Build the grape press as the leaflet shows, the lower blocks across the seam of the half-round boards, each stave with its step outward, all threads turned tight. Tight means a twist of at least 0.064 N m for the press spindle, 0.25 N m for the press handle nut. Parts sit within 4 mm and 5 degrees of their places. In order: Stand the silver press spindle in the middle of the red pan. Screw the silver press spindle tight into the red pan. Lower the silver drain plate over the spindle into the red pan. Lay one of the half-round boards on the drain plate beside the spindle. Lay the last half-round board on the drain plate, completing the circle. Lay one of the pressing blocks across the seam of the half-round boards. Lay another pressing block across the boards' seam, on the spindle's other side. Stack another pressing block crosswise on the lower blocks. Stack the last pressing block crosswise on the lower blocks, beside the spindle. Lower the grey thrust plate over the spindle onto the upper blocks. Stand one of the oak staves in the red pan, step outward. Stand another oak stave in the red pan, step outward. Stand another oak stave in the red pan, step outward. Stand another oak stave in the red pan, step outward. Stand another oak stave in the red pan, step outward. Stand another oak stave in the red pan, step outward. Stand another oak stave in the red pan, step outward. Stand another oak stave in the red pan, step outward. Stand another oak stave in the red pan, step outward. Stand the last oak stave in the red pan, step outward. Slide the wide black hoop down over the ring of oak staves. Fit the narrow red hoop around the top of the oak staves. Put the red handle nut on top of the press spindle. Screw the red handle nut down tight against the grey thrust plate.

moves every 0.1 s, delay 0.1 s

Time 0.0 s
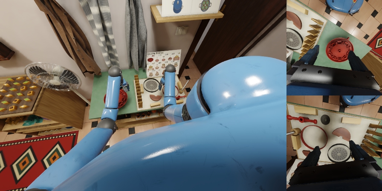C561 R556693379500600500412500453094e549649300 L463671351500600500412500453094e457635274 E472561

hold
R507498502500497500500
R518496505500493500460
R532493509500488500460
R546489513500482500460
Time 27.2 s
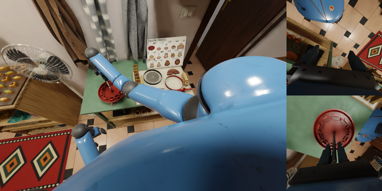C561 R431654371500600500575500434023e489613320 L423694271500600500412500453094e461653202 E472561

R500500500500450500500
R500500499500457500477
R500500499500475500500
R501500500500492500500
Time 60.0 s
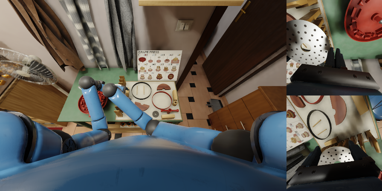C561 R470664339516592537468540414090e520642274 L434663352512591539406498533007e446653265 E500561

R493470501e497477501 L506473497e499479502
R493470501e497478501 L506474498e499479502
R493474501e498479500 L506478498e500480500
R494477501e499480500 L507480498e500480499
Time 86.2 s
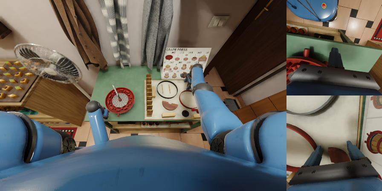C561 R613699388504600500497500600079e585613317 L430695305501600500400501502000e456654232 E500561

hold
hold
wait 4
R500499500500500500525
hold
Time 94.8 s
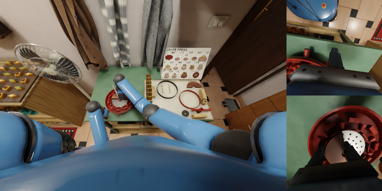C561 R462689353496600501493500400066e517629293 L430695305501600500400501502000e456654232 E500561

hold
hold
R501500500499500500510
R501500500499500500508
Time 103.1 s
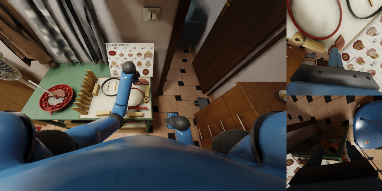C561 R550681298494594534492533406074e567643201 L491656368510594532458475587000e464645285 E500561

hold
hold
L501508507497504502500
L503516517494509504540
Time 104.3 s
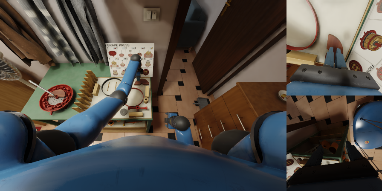C561 R550681298494594534492533406074e567643201 L495679390503600500499500600017e470623312 E500561

L500503502500501500540
L500500500501500500540
L500499500501500500532
L500499500
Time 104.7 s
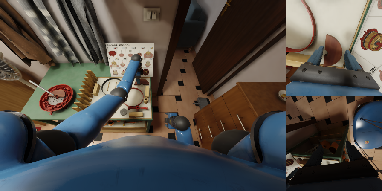C561 R550681298494594534492533406074e567643201 L495680391503600500501500600075e471620314 E500561

hold
hold
L500508500500499499500
L500515500500498499500
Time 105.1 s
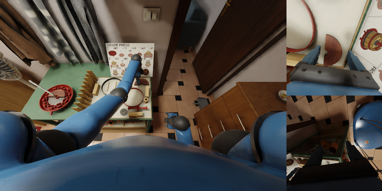C561 R550681298494594534492533406074e567643201 L495680391503600500501500600085e471620314 E500561

L500517499
L500514500
L500508500
hold
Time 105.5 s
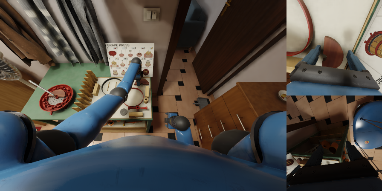C561 R550681298494594534492533406074e567643201 L495688391504600500499500600085e471620314 E500561

hold
L500499499500500500469
hold
L500500500
hold
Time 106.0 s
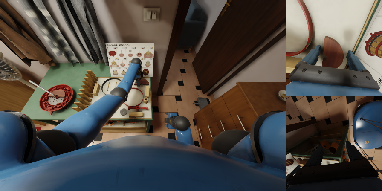C561 R550681298494594534492533406074e567643201 L495687391504600500499500600085e471620314 E500561

hold
hold
hold
hold
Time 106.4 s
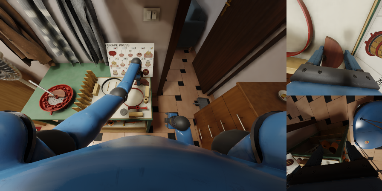C561 R550681298494594534492533406074e567643201 L495688391504600500499500600066e471620314 E500561

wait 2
L499488500
L496477498501497500500
L484475493502489501500
L470477486504480502500
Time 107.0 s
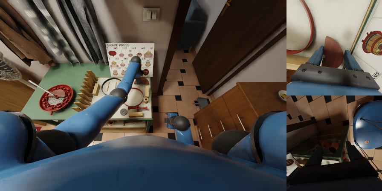C561 R550681298494594534492533406074e567643201 L494683391504600501497499600066e470622313 E500561

L458478482506473502500
L449481478507468501500
L445483476508465500500
L444483476508464499500
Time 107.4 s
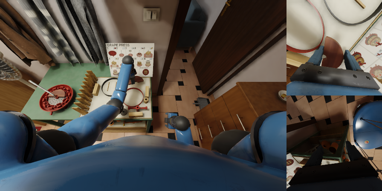C561 R550681298494594534492533406074e567643201 L477673383500599511460490591066e462635301 E500561

L444482477509465498500
L444482477509466497500
L445481477509466495500
L444480477510467494500
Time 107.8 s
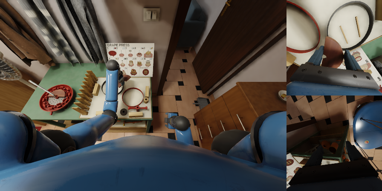C561 R550681298494594534492533406074e567643201 L453665373495597523419482556066e453644288 E500561

L444480476510467493500
L445480476509467492500
L446480476509467491500
L446481474510466491500
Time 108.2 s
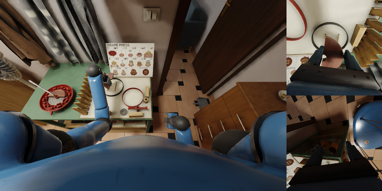C561 R550681298494594534492533406074e567643201 L429656362491594534401488507066e445648279 E500561

L445483472510466490500
L446485471510466490500
L446487470510466489500
L445490470509466489500
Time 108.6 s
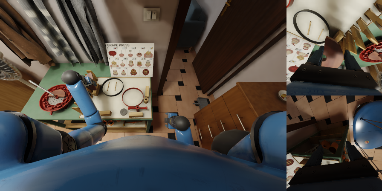C561 R550681298494594534492533406074e567643201 L405648350486590542410506456066e439650272 E500561

L444495470507467488500
R500500500 L444500471505468488500
L444506475502471489500
L443511478498475489500
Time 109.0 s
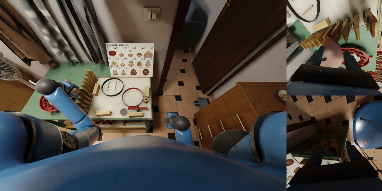C561 R550681298494594534492533406074e567643201 L380646337481588543446527420066e430649268 E500561

L443517482494479489500
L444523487490482490500
L447527493486486491500
L452529498485490491500
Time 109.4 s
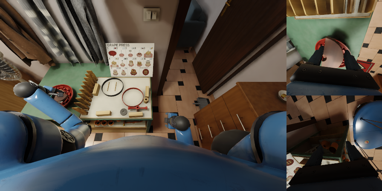C561 R550681298494594534492533406074e567643201 L355654329484594530481526405066e417644272 E500561

L458529503486493493500
L466528510487496495500
L475524514489498496500
L486517516493499498500
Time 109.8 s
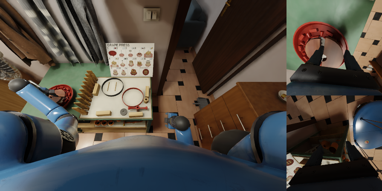C561 R550681298494594534492533406074e567643201 L336667330494600507495507400066e402631281 E500561

L494511515497500499500
L498504509
L500500503
hold
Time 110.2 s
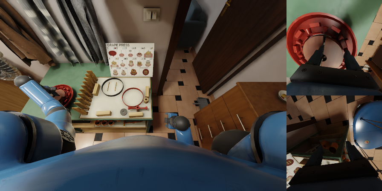C561 R550681298494594534492533406074e567643201 L331673335497600500497500400066e397623287 E500561

hold
hold
hold
L501499501
hold
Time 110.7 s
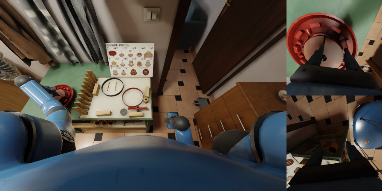C561 R550681298494594534492533406074e567643201 L332673335497600500496500400066e397624287 E500561

hold
L499504501500497500500
L499508501500495500500
L499508501500496500500
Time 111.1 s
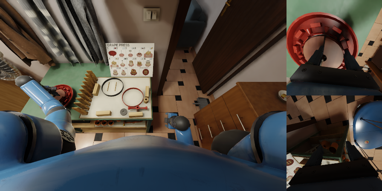C561 R550681298494594534492533406074e567643201 L331674335497600500498500400066e397623287 E500561

L500507500
L500504500
hold
hold
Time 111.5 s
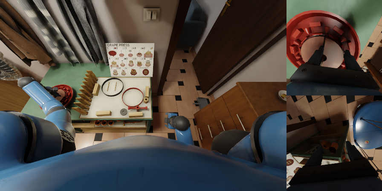C561 R550681298494594534492533406074e567643201 L331677336497600500501500400066e397623287 E500561

hold
hold
L500500500500499500510
L500500500500499500508
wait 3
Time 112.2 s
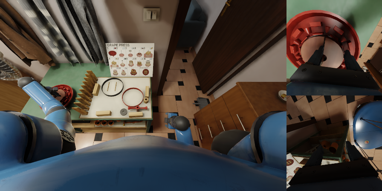C561 R550681298494594534492533406074e567643201 L331677336497600500502500400073e396623287 E500561

hold
hold
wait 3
L501491500500501501500
L503480500501502501500
